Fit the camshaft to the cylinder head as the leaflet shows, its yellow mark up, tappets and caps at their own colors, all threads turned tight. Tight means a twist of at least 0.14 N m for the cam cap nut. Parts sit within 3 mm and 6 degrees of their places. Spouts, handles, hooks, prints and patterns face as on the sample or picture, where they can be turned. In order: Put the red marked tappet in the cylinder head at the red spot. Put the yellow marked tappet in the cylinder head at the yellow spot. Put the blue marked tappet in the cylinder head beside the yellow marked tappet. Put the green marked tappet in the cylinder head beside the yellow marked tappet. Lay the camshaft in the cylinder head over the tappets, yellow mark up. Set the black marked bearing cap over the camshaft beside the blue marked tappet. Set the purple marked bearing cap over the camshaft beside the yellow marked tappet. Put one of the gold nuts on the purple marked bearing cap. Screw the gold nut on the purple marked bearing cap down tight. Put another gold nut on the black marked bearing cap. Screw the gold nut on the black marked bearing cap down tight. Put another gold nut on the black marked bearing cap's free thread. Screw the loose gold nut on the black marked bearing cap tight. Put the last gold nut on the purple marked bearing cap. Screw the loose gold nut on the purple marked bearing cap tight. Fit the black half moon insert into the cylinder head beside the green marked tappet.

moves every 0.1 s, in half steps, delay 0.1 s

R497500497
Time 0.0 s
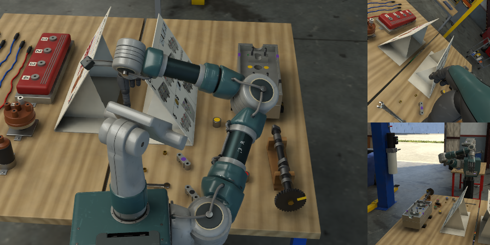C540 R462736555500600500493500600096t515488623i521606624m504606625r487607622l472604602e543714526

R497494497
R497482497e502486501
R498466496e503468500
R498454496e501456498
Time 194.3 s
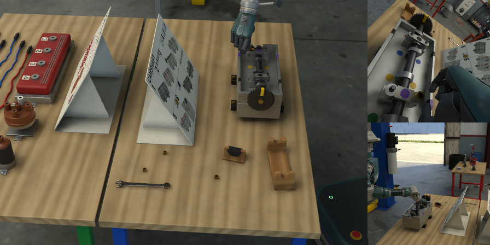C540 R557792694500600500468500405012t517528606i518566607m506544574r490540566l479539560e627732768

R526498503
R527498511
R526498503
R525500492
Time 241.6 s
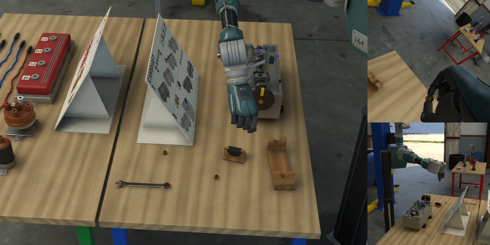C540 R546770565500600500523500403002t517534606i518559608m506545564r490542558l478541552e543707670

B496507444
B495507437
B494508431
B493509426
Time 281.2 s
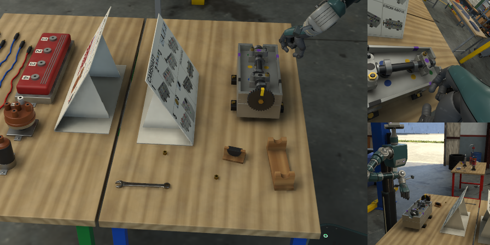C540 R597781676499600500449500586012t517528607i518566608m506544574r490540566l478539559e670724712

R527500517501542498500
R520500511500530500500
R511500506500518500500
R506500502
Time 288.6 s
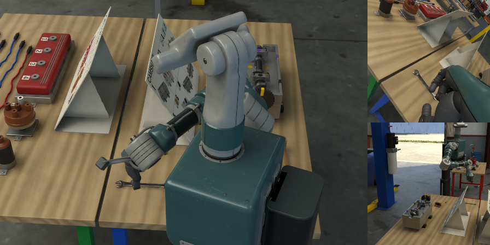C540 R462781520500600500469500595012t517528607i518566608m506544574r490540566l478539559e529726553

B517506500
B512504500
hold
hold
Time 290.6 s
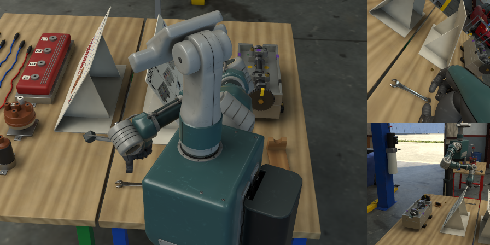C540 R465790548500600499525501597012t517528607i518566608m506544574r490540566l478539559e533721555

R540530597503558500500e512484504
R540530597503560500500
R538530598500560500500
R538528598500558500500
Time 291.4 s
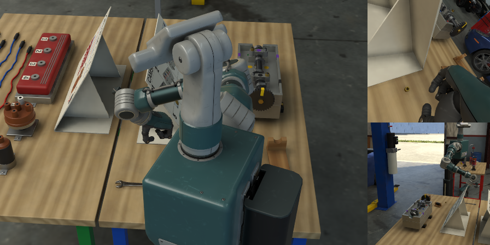C540 R481804590500600499590501544012t517528607i518566608m506544574r490540566l478539559e531723554

R519546544503526500500
R510540519503512500500
R505526504
R501512498
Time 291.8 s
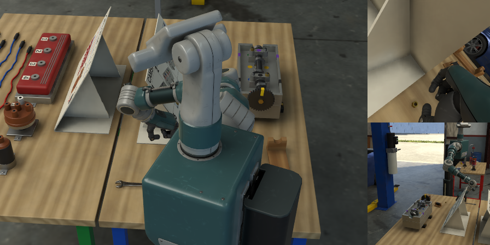C540 R484813596500600500595500532012t517528607i518566608m506544574r490540566l478539559e526728552

hold
hold
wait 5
R501504496500504500500
R501512496500508500500
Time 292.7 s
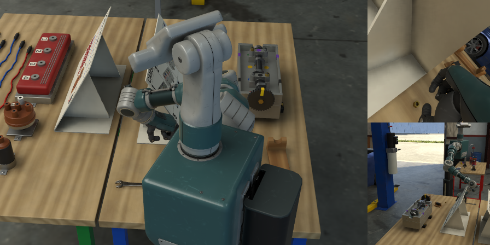C540 R484813596500600500595500532012t517528607i518566608m506544574r490540566l478539559e525729552

R501526493500512500500e478512492
R501538493500516503500
R502544494502516501500
R502544494500514500500
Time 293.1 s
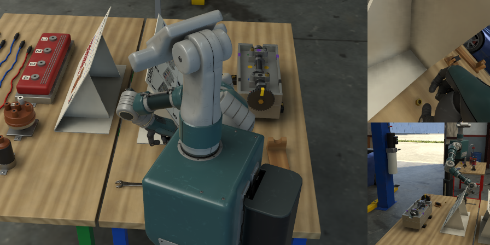C540 R484820596499600500597500523012t517528607i518566608m506544574r490540566l478539559e520733550

R501536496500508500500
R501528496
R503522497
R501518498
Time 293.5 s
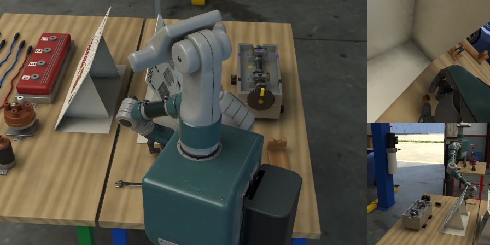C540 R484828595500600500598500518012t517528607i518566608m506544574r490540566l478539559e516737547

R501508498
hold
Rt501503500i500498500
Rt501505500i500495501
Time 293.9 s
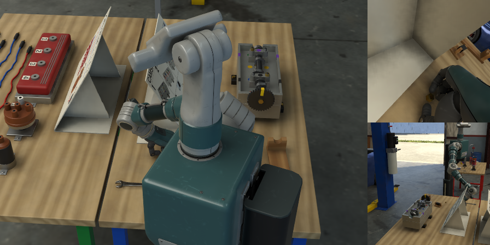C540 R484829595500600500598500518012t517528607i518566607m506544574r490540566l478539559e515737547

hold
Ri500495501
Rt500502500i501495500
Ri501495500
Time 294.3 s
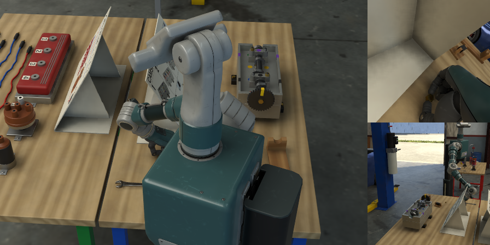C540 R484829596500600500598500518004t518533607i518560608m506544574r490540566l478539559e515737547

Rt500502500i501495500
Rt500500499i500499499
Rt500502498i500498498m500500497r500500497l501501498
hold
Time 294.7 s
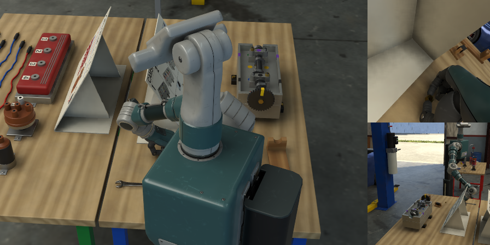C540 R484829596500600500598500518003t517533606i519558607m506544573r490540566l478539559e515737547

Rt500504498i500496499m500500497r500500497l501501497
Rm500500497r500500497
Rm500500497r500500497l500500498
Rm500500497r500500497l500500498
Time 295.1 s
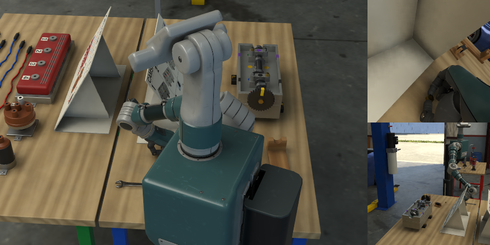C540 R484829596500600500598500518002t518534606i518558607m506544569r490540562l479540556e515737547

Rt501502499m500500497r500500497l500500498
hold
R501496496m500500497r500501498l500501498
R501490496
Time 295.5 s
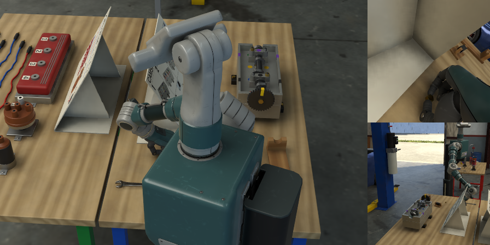C540 R484829595500600500598500518002t518534606i518558608m507544566r490540559l478540554e515737547

R501484496
R501478496i501496498m500501500r500501499
R503466497
R503454497
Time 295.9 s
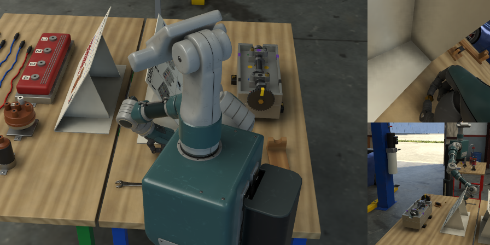C540 R484825595500600500598500518002t518534606i519558608m506544565r490541558l478541553e518735548

R499436492500492500500
R497424485500480500500
R493434474500462500500
R489456466500448500500
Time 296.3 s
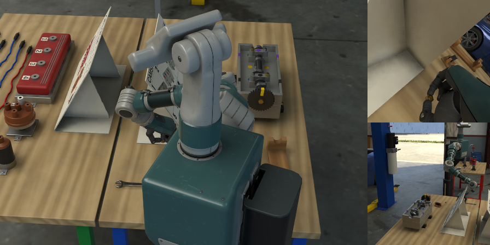C540 R483811593500600500595500532002t518534606i519558608m506545565r490542557l478541553e527727553

R488470461498440499500e538462513
R488472461498438499500
R488472461500438500500
R488472461500440500500
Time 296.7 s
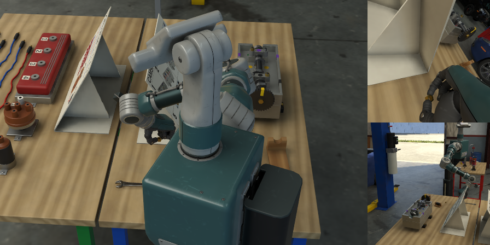C540 R480805586500600500571500570002t518534606i519558608m506545565r490542557l478541553e536719555

R488472461500440500500
R488472461500440500500
R486472463500440500500
R486472463500440500500
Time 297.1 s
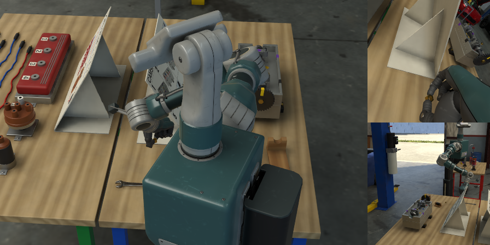C540 R477799578500600500534500594002t518534606i519558608m506545565r490542557l478541553e543712556

R488472461500440500500
R488472461500438500500
R486472463500438500500
R486472463500440500500
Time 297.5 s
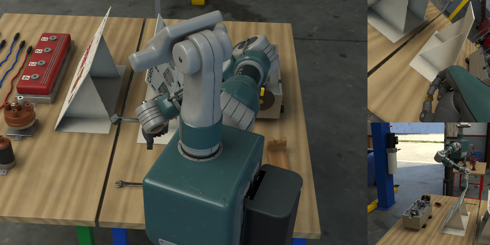C540 R474794571500600501490499599002t518534606i519558608m506545565r490542557l478541553e549703556

R488472461500440500500
R488472461497440500500
R488472464497440500500
R488472464500442500500
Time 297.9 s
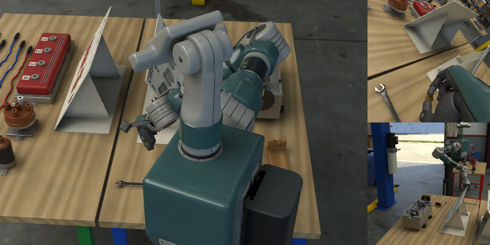C540 R471788563500600500448500586002t518534606i519558608m506545565r490542557l478541553e553693555

R490474468502450501500t499502499r500501500
R490478474499458502500
R492486481499470502500
R496492486500482500500
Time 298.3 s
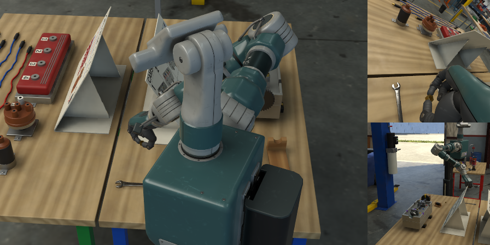C540 R469784558500600500424500565002t518534606i519558608m506545565r490542558l478541553e556687553

R499496492500492500500
hold
hold
hold
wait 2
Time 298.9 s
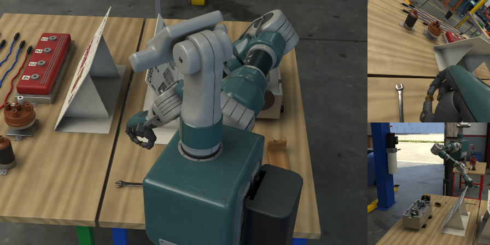C540 R469783558500600500422500563002t518534606i519558608m506545565r490542558l478541553e556687553

R501500498
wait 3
B498499500
B493498500
B486495500
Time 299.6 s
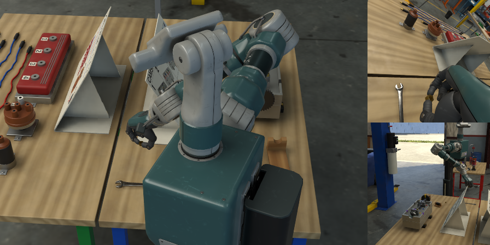C540 R470783558500600500422500563002t518534606i519558608m506545565r490542558l478541553e557687553

Rt500501500i501495497 B478492500
B470489500
B463487499
B457484499
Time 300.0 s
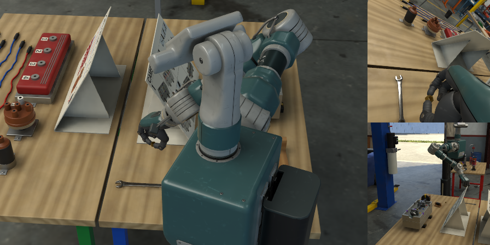C540 R482783557500600500422500563003t518533607i519557607m506545565r490542558l478541553e570686552

B452482499
B447481500
B443480500
B439478500
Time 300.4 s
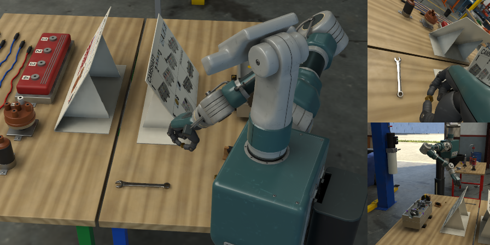C540 R506783556500600500422500563003t518533607i519557607m506545565r490542558l478541553e593686551

B437477499
B436477499
B435477499
B435476500
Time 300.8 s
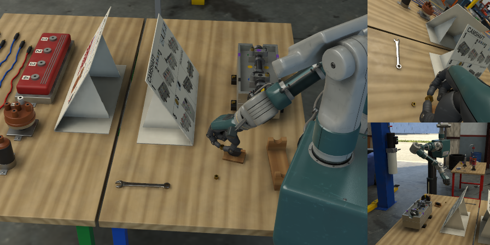C540 R535783554500600500422500563003t518533607i519557607m506545565r490542558l478541553e622686549

B436476500
B438477499
B440479499
B444480499
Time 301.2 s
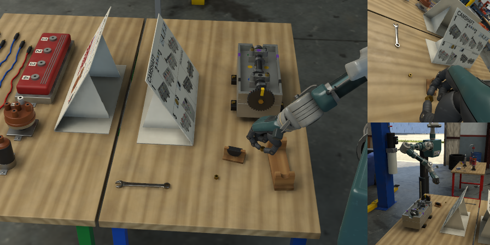C540 R564783552500600500422500563003t518533607i519557607m506545565r490542558l478541553e650687547

B449482500
B455483500
B460486500
B467488500
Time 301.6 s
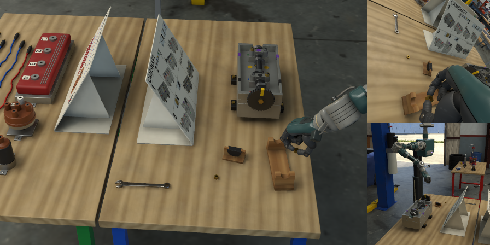C540 R585783550499600500422500563003t518533607i519557607m506545565r490542558l478541553e672687545

B474491500
B481493500
B488496500
B495497500
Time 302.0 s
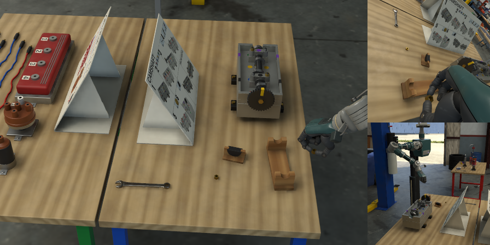C540 R594783549499600500422499563003t518533607i519557607m506545565r490542558l478541553e681687545

Rt500503499i500496498 B497495500
B495489500
B490481500
B486473500
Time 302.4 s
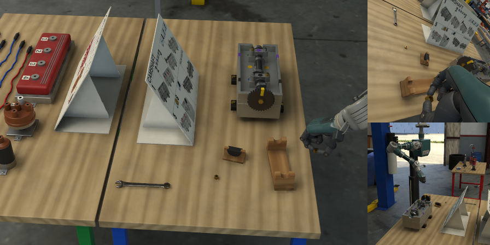C540 R596783552500600500422500563003t518533607i518557607m507545565r490542558l478541553e685687547

B483466499
B481461499
B479458500
B478456501
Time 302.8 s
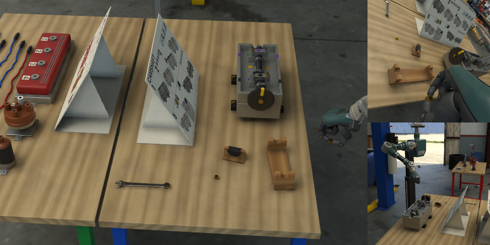C540 R611783564500600500423500563003t518533607i518557607m507545565r490542558l478541553e698686558

B478456500
B478456500
B479458500
B480461500
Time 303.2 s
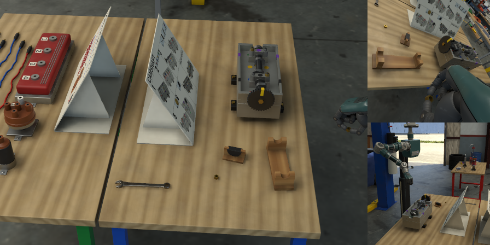C540 R627783577500600500422500563003t518533607i518557607m507545565r490542558l478541553e714687572

B483466500
B486472500
B490479500
B493486500
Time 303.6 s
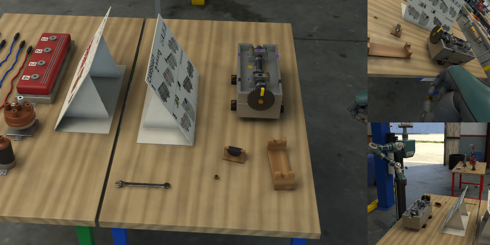C540 R638783586499600500422500563003t518533607i518557607m507545565r490542558l478541553e725687581

hold
B501497500
B505495500
B509490500
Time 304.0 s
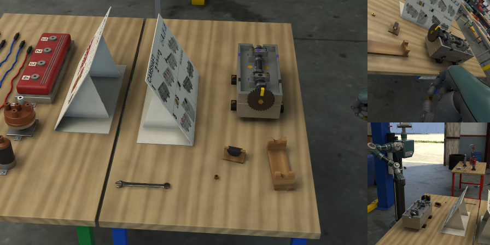C540 R639783587499600500422499563003t518533607i518557607m507545565r490542558l478541553e726687583

B513484500
B517479500
B520474500
B524471500
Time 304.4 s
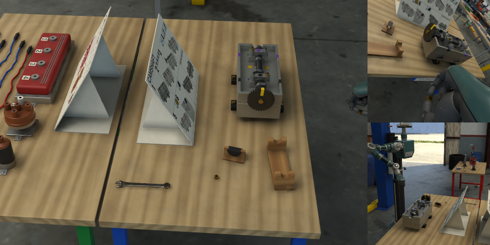C540 R636783598500600500422500563003t518533607i518557607m507545565r490542558l478541553e723686593

B527468500
B530465500
B533461500
B535458500
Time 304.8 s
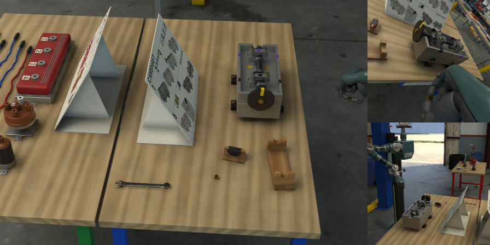C540 R631783616500600500422500563003t518533607i518557607m507545565r490542558l478541553e718687611

B537456500
B539455499
B540453499
B541452500
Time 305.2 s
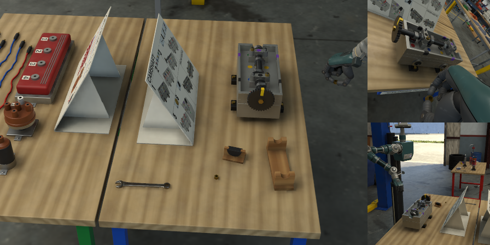C540 R624783641500600500423500563003t518533607i518557607m507545565r490542558l478541553e711687635

B541451500
B541451500
B541452500
B540453500
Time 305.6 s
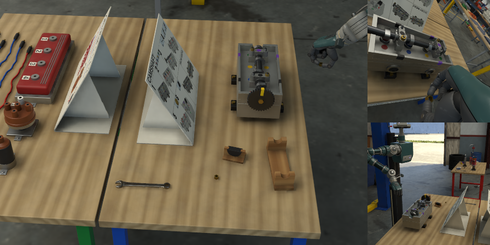C540 R617783667500600500423500563003t518533607i518557607m507545565r490542558l478541553e704687661

B539454500
B537456500
B536458500
B533461499
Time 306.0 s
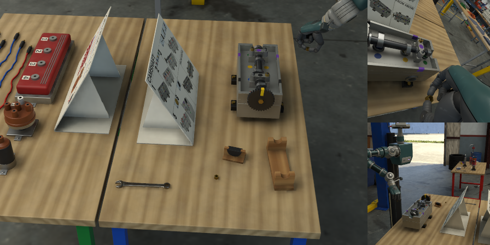C540 R610783690500600500423500563003t518533607i518557607m507545565r490542558l478541553e697687685

B531464499
B527468500
B524471500
B521475500
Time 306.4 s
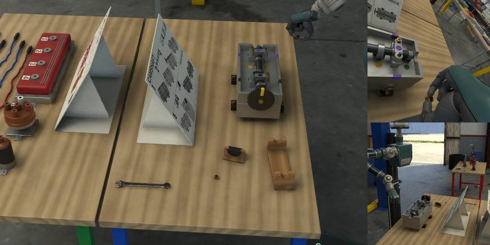C540 R604783708500600500423500563003t518533607i518557607m507545565r490542558l478541553e692686703

B518479500
B513484500
B509489500
B505494500
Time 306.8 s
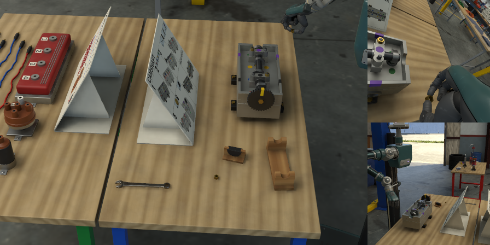C540 R602783718500600500423500563003t518533607i518557607m507545565r490542558l478541553e689686712

hold
hold
R499498494500494500500
R496498492500488500500
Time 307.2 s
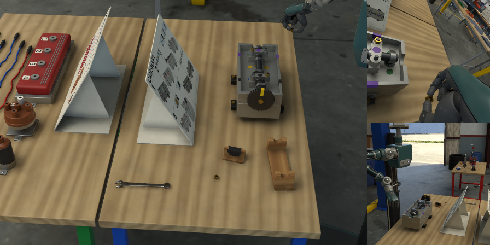C540 R602783717500600500422500562003t518533607i518557607m507545565r490542558l478541553e689686712

R490498487500478500500
R485498480500468500500
R480496471500456500500
R479494465500448500500
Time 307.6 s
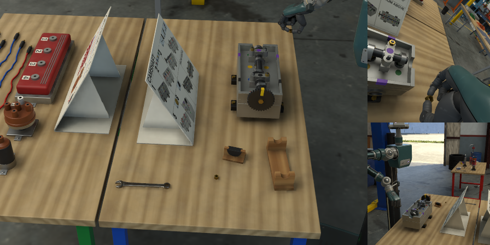C540 R599783714500600500410500543003t518533607i518557607m507545565r490542558l478541553e689686713

R476494463500442500500
R476494463500442500500
R477496465500444500500
R480496468500448500500
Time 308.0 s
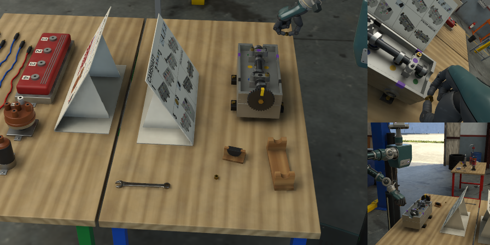C540 R594782707500600500400500504003t518533607i518557607m507545565r490542558l478541553e687688714

R481496466500448500500
R478496464500444500500
R476496460500440500500
R474494459500438500500
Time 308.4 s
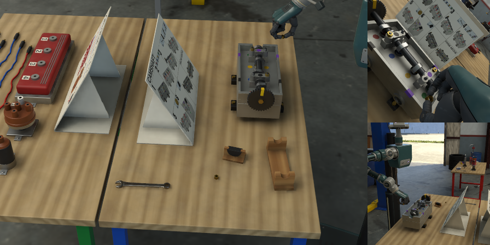C540 R589781700500600500406500465003t518533607i518557607m507545565r490542558l478541553e684697715

R475494461500440500500
R476494463500440500500
R476494463500440500500
R476494463500440500500
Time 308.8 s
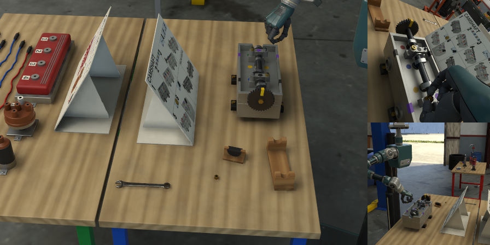C540 R584780693500600500430500428003t518533607i518557607m507545565r490542558l478541553e677711715

R478496464500440500500
R478496464500442500500
R476496463500442500500
R476494463501442498500
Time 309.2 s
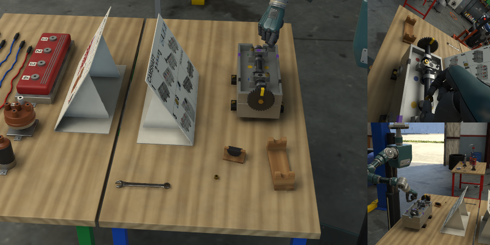C540 R579779686500600499467499406003t518533607i518557607m507545565r490542558l478541553e664723714

R477494465501442498500
R477496465500442500500t501503498i501497499
R478496464500442500500e422516488
R478494464501442498500e422508488
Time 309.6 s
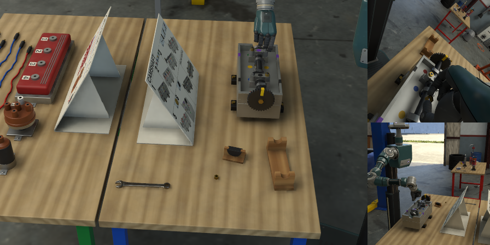C540 R573779678500600499509499400003t518534606i519558608m507545565r490542558l478541553e648730711

R478494464501442498500
R476496463500442500500
R476496463500442500500
R476494463500442500500e422480485
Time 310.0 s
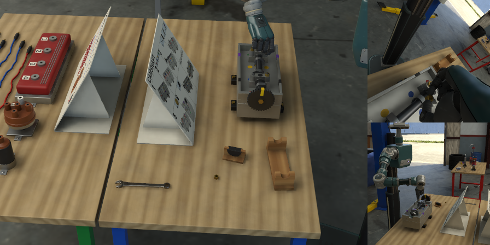C540 R568778671500600499550500413003t519534606i519558608m507545565r490542558l478541553e631732707

R476494463500442500500e421456492
R477494465502442501500e422446491
R478496464500442500500e423450484
R478496464501444498500e425452478
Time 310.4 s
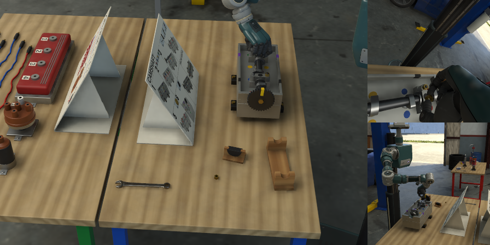C540 R563777664500600500582500443003t519534606i519558608m507545565r490542558l478541553e615722704

R481508469501452498500e438466475
R485526477500464500500e455480476
R493534487500478500500e473490483
R498528493e485494490
